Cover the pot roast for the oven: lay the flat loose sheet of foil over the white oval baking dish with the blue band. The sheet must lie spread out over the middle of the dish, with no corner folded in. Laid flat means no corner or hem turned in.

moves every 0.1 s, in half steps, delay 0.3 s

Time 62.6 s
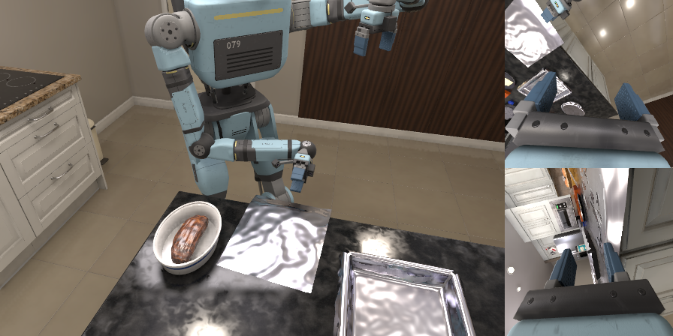C535 R539687490470512405503599512046e454675540 L588575511500600500585500552094e642550592

R498516496
hold
hold
R499500502500500500500
R499500497
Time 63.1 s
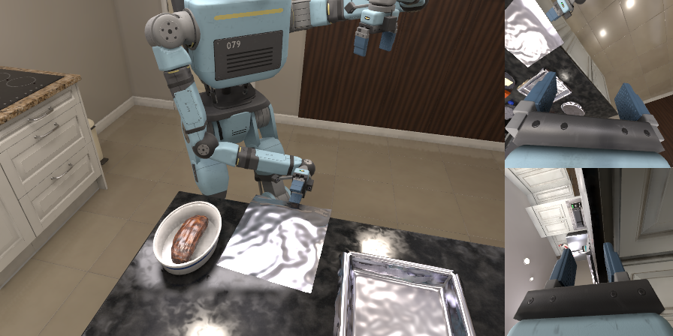C535 R539695489468500405500600500046e456674539 L588575510500600500585500552094e642550592

R495500479e496502502
R487500462e492504504
R481502453e489502495
R482500451
R487498462
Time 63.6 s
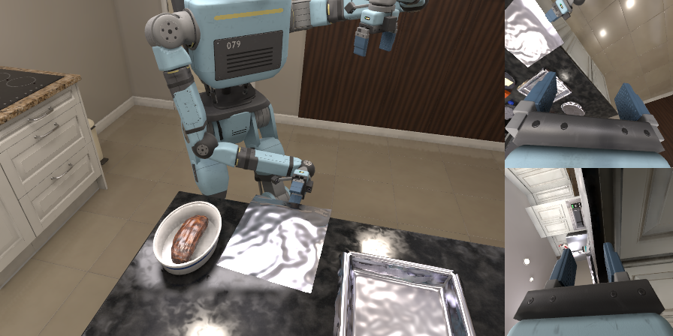C535 R537695484468500405500600500046e455675539 L588575510500600500585500552094e642551592

R493500475500500500460
R496500488500500500460
R499498497500500500460
R500498500500500500477
R500498500
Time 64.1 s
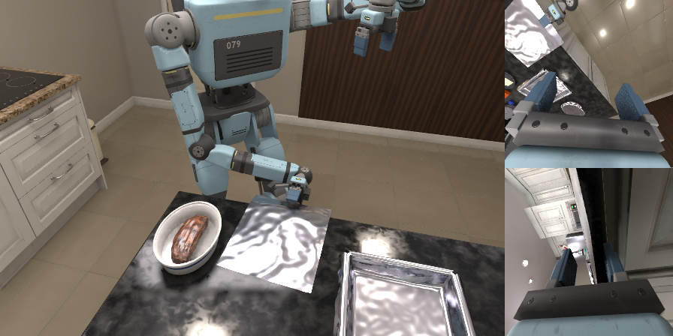C535 R534695476468500405500600500023e453674536 L588575510500600500585500552094e642550592

R500498500
hold
R500498500
hold
hold
hold
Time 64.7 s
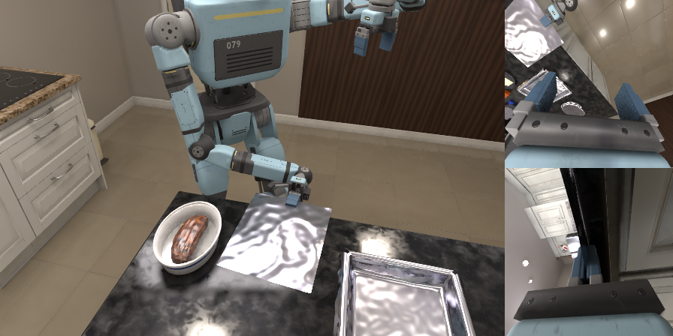C535 R534695476468500405500600500002e453674536 L588575510500600500585500552094e642550592

R499484497507500497507
R497464493513500495500
R495444487517500492500
R494430481522500493500
R492416473525500493500
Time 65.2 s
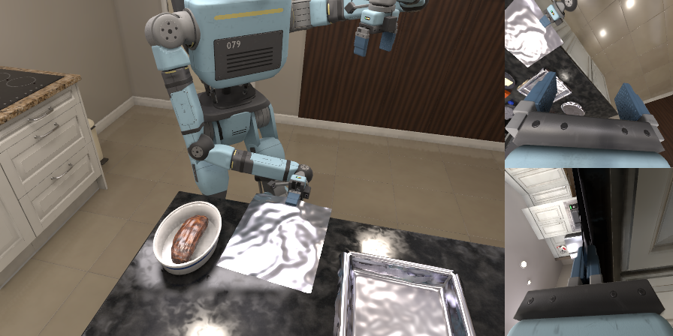C535 R534691475468505405502600505002e451675536 L588575510500600500585500552094e642550592

R491406467526500491500
R489404463527502489500e514492480
R488406460528502490500e521488476
R487408455528500490500e528486473
R487410452526500491500e544484489
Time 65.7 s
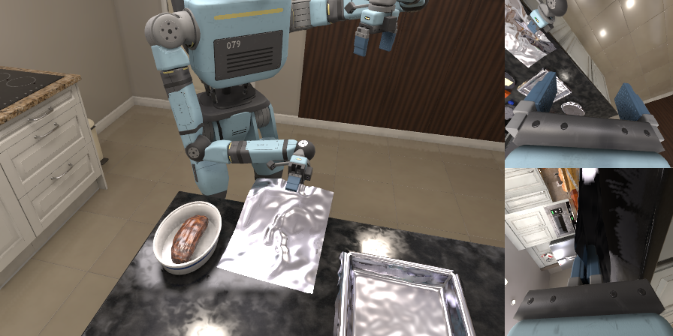C535 R532668467469530410510595529002e451674533 L588575511500600500585500552094e642550592

R486412449526500491500e557482498
R485416448526500491500e557474484
R480418445523500491500
R479418442523500491500
R477422438519500494500
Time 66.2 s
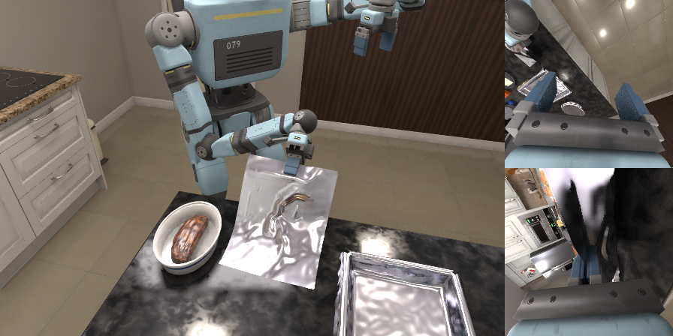C535 R528643454473555421518583552002e464669529 L588575511500600500585500552094e642550592

R475422437513500495500
R474426436507500497500
R470428434
R466430433
R462432432500498500500e514460451
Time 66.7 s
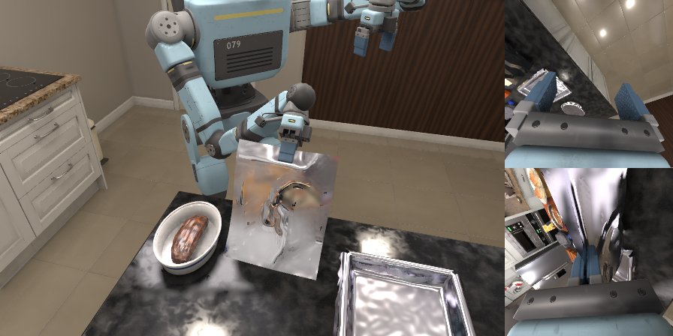C535 R521621436477568431522573565002e474657513 L588575511500600500585500552094e642550592

R457438432e521460463
R454440432500498500500e507460458
R448448430499496502500e489464449
R439458429
R430470432498498499500
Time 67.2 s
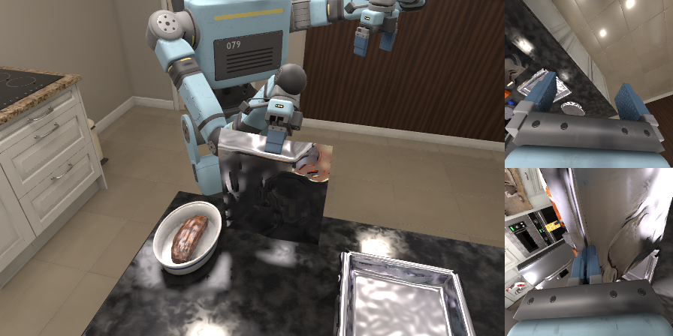C535 R511603417478569431521572566002e477646500 L588575511500600500585500552094e642550592

R425478436498498499500
R418490443500498500500
R411500449500498500500
R409512456500498500500
R406520467500496500500
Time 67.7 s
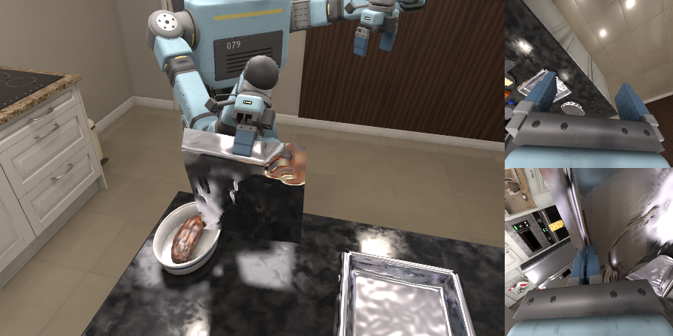C535 R491595399479569430519573566002e468640487 L588575510500600500585500552094e642551592

R405528479
R407532487
R413534496499498502500
R421534502
R433530505500498500500e465526519
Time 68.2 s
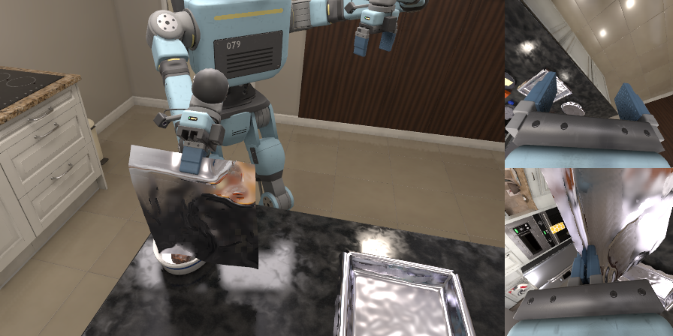C535 R465602391481569430518573566002e453646485 L588575510500600500585500552094e642551592

R447526507500498500500
R461520507500498500500
R471516507
R483506503
R494502501
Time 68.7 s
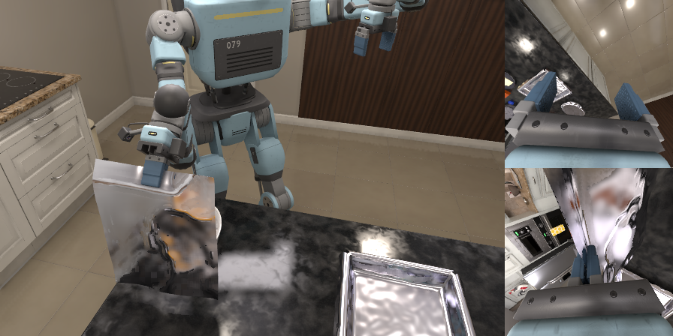C535 R448609392483568429516573566002e442653490 L588575510500600500585500552094e642550592

hold
hold
hold
hold
R504512515
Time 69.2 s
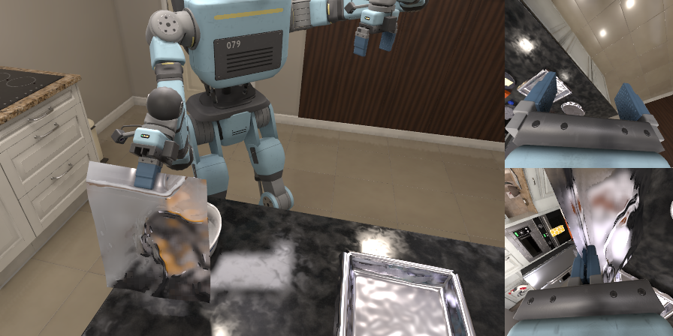C535 R446610392483568429516573566002e441653490 L588575510500600500585500552094e642550592

R508524535
R514532553
R517536567
R519538574
R520540577500500500500
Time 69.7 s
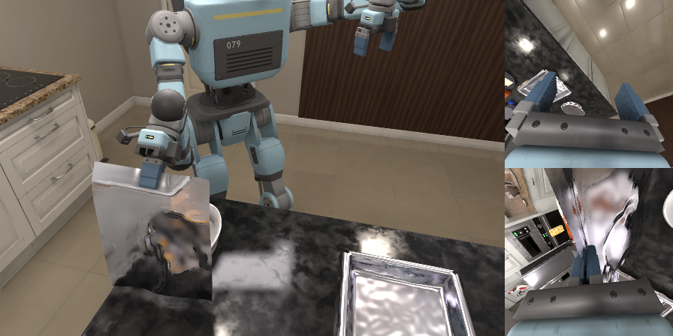C535 R448615399483568429516573566002e441658496 L588575510500600500585500552094e642550592

R520542577496500502500e500546580
R520544577491500503500
R518546576488500504500
R518550576488500504500
R519552571488500504500
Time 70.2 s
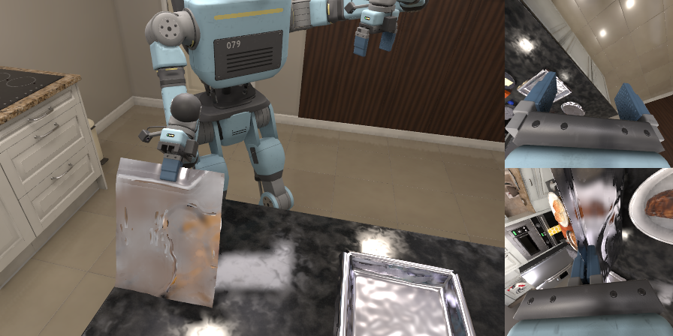C535 R453626420482565426515576563002e440671517 L588575510500600500585500552094e642550592

R518556569486500503500
R516560565485500504500
R516562565483500503500
R514564561483500503500
R514568558482500505500
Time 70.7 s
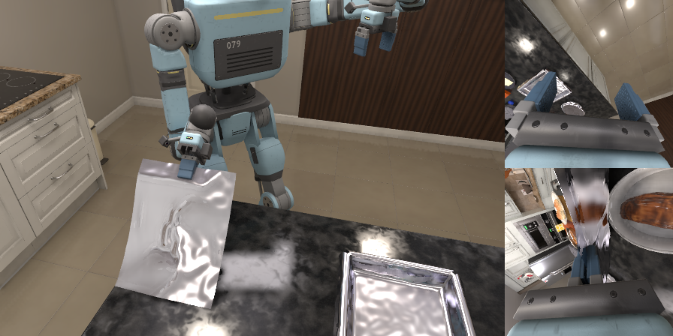C535 R458641440480554418512584552002e432679547 L588575510500600500585500552094e642550592

R514570553481500506500
R514572551481500506500
R513572545482498505500
R510568538483498503500
R507560532483500503500
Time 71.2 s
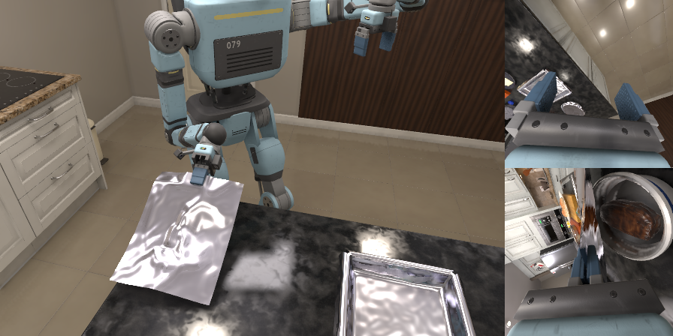C535 R462659456478538410509593537002e421679575 L588575510500600500585500552094e642550592

R506552526486500503500
R505544521489500502500
R504534515491500503500
R504524512493500503500
R503516507
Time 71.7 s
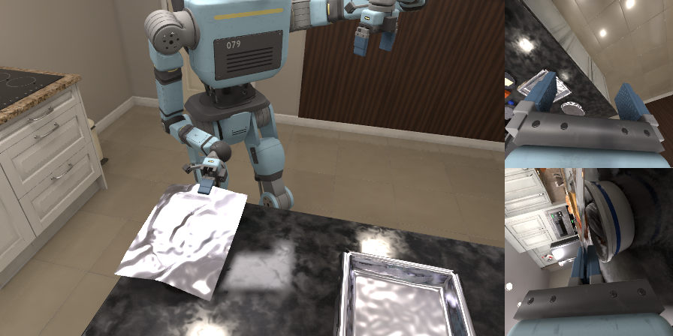C535 R464675464477524406506597523002e415675588 L588575510500600500585500552094e642550592

R501508503
hold
hold
hold
hold
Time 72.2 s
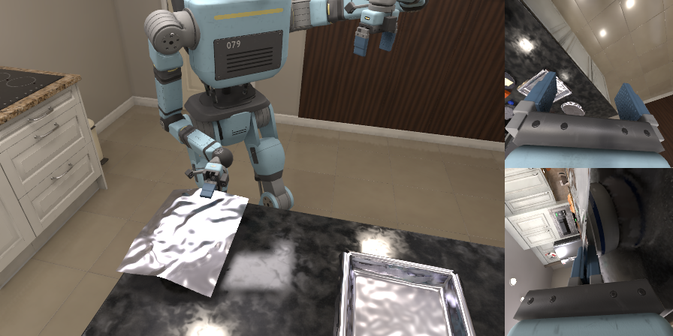C535 R464679466477521405505598520002e414675590 L588575510500600500585500552094e642550592

hold
R500500500500500500534
hold
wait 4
Re485504487
Re463504469
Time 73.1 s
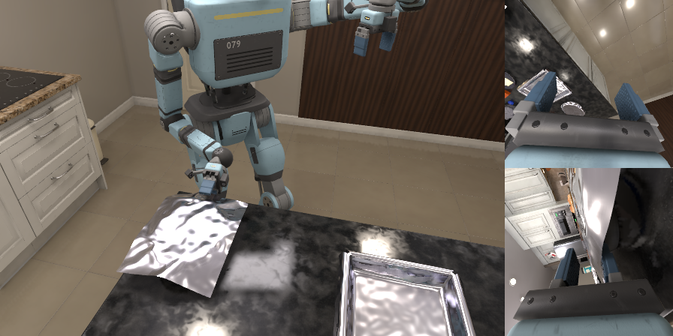C535 R464679466477521405505598520036e414675590 L588575510500600500585500552094e642550592

Re450504456
Re448502452
Re450500449
Re454498451
R502500508e471498475
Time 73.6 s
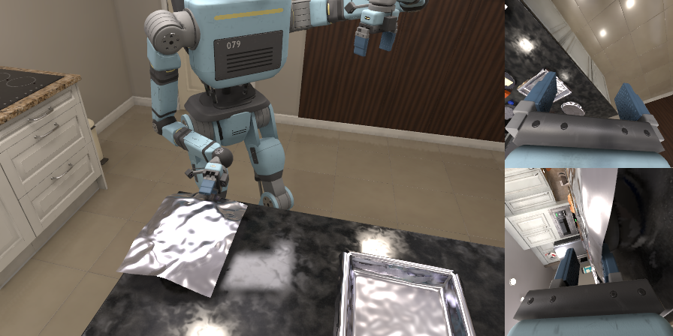C535 R464679466477521405505598520036e405676581 L588575510500600500585500552094e642551592

R505500521e491496503
R510500538e499494523
R513498552e497494532
R517492556e491494520
R521482554500500500540e494494513
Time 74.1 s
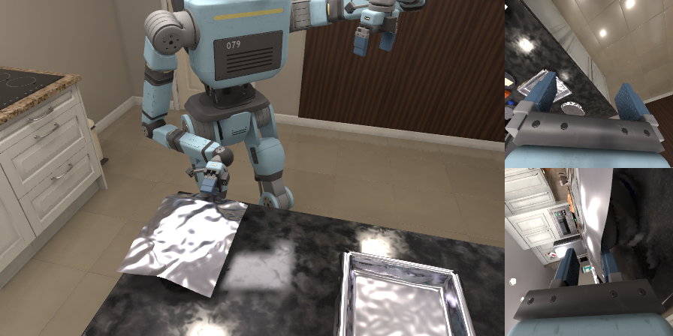C535 R465679471477521405505598520036e398675578 L588575510500600500585500552094e642550592

R531464543499500502540e494500484
R541444533498500499540e494510442
R542432519500500500540e501514418
R539430510500500500529e519514433
R529442503e529510464
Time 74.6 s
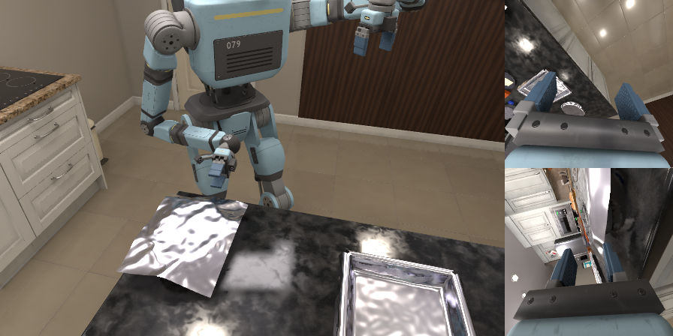C535 R473671484477520405505598519066e396675575 L588575511500600500585500552094e642551592

R519460501e527508485
R510480500
hold
hold
R498500499
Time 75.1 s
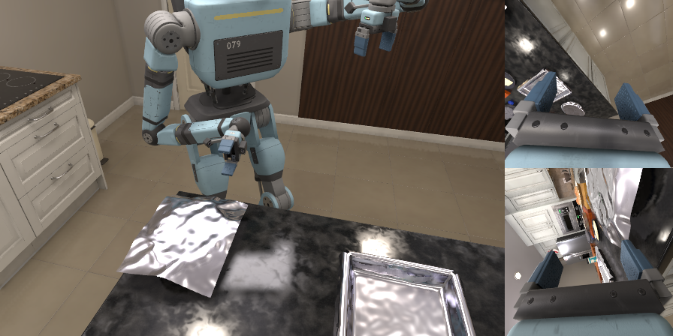C535 R480658486477520405505598520094e401677566 L588575511500600500585500552094e642551592

hold
hold
hold
hold
hold
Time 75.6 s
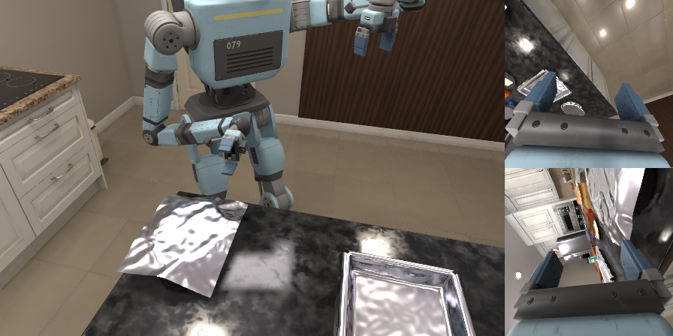C535 R480658486477520405505598519094e401677566 L588575511500600500585500552094e642551592

hold
hold
hold
hold
hold
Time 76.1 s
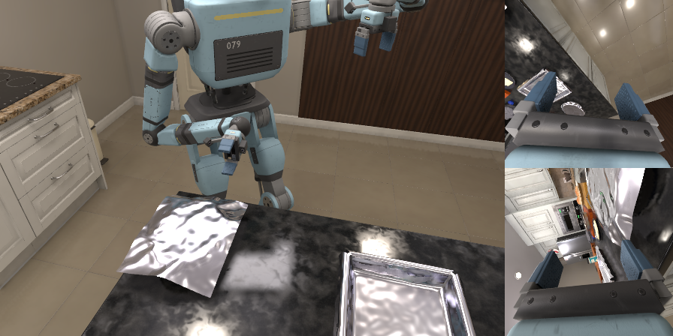C535 R480658486477520405505598519094e401677566 L588575510500600500585500552094e642551592

done
